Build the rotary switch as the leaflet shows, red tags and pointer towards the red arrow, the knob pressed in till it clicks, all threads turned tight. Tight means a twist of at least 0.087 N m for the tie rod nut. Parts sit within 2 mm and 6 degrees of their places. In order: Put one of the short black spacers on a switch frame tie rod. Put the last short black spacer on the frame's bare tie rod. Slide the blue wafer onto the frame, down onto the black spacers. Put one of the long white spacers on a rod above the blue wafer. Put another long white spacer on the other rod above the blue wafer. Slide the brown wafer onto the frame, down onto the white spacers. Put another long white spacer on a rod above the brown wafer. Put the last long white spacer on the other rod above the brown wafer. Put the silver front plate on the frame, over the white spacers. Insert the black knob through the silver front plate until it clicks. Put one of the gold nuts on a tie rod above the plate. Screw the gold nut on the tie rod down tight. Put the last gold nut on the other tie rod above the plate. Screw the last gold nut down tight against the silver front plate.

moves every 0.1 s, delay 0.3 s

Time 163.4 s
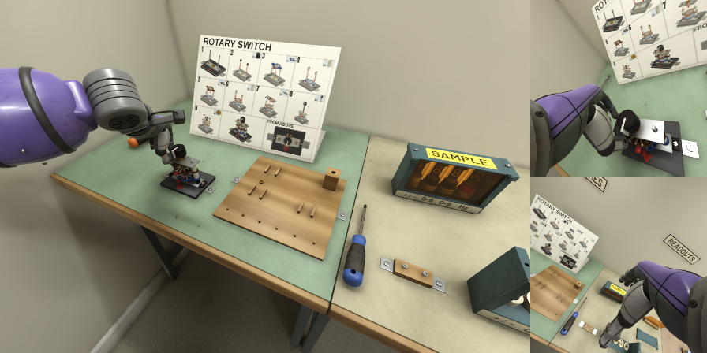C542 R547493295500600500541500591096t515488623i521606624m504606625r487607622e592486243 L441583361499600505522505403006t518468606i518437608m506457574r490460566e388534287 E525542

Li501505500
Lt500497501i501505500
L500504501t500498501i500504500
Lt500502501i500504500
Lt500503501i500502501
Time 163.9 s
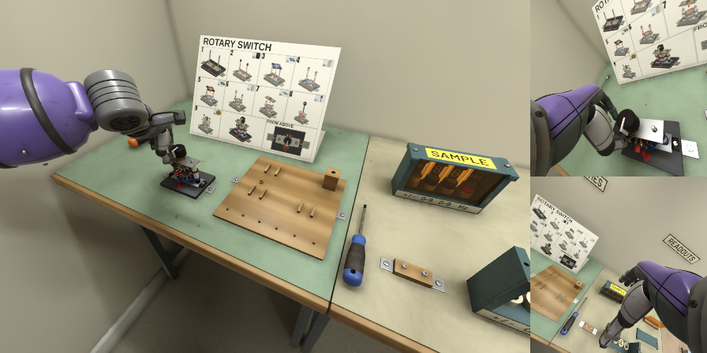C542 R547493295500600500541500591096t515488623i521606624m504606625r487607622e592486243 L441583361499600505522506403001t518466605i519442607m506457574r490460566e388534287 E525542

Lt501498499i501503498r500500499
Lt500496499i500502499m500500499r500500498
Lm500500498
Lt500496499i500503499r500500498
hold
Lt501496499i501505498m500500499r500500498
Lt501495498m500500499
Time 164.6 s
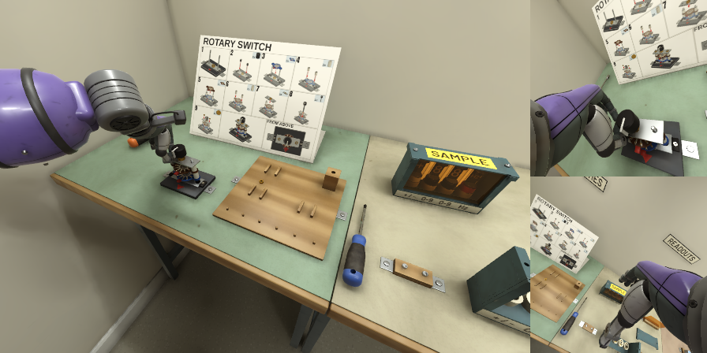C542 R547493295500600500541500591096t515488623i521606624m504606625r487607622e592486243 L441583361499600506522506403000t517465605i519444607m506457572r490460564e388534287 E525542

Lt501494498i501506497m500500498
hold
Lt501493497i501507496
hold
Lt501492497i502508496r500499499
L500504500499501500500
L500504500499506500500t501491496i502510495m500500499
L500504501499511500500t501489495i501511494
L500504501499513500500
L500504501499514500500
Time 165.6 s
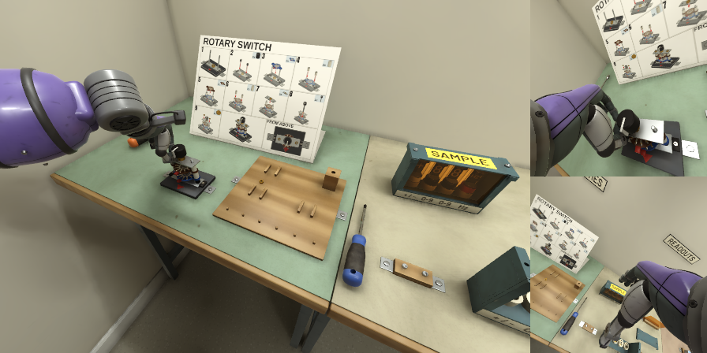C542 R547493295500600500541500591096t515488623i521606624m504606625r487607622e592486243 L441583361499600505522506403000t518465605i520444607m506457570r490459562e388534287 E525542

L500504501500514500500t501487494i502512493r500500499
L500504501500514500500
L500504501500514500500t501486493i502513492m500500499
L500504501499514500500
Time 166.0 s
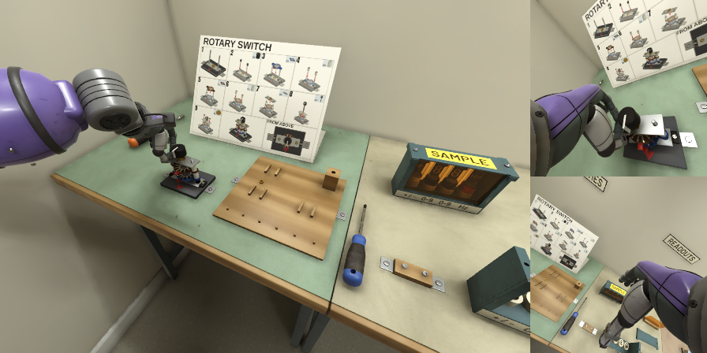C542 R547493295500600500541500591096t515488623i521606624m504606625r487607622e592486243 L441583361500600505509505401000t518465605i520444608m506457569r490459562e386533285 E525542

L500504501499514500500t501485492i503514491
L500504501500514500500
L500504501500514500500t501484491i502515490r500500499
L500504501500514500500
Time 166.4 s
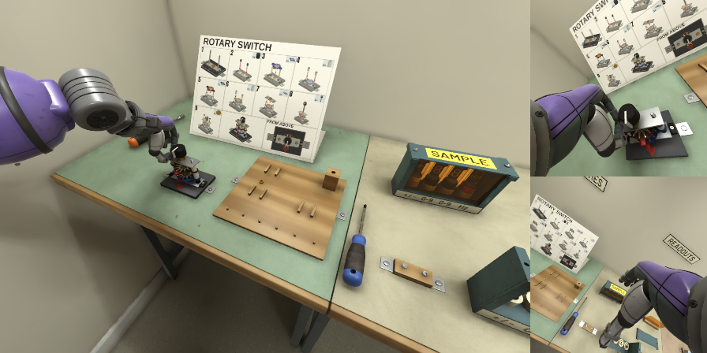C542 R547493295500600500541500591096t515488623i521606624m504606625r487607622e592486243 L442583361501600505487505401000t518465606i520444608m506457568r490459561e384531282 E525542

L500504501500514500500t501482490i503516489m500499499
L500504501500514500500
L500504501500514500500i504517488
L500504501500514500500t502481489i504518488m500500499
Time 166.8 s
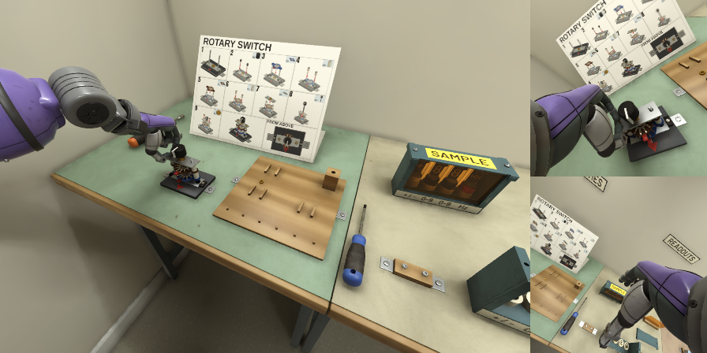C542 R547493295500600500541500591096t515488623i521606624m504606625r487607622e592486243 L442583362502600505471505404000t518465606i519444608m506457568r490459560e383531280 E525542

L500504501500514501500
L500504501500514501500t501480488i504519487r500499499
L500504501499514500500t501479487i504519486
L500504501499514500500
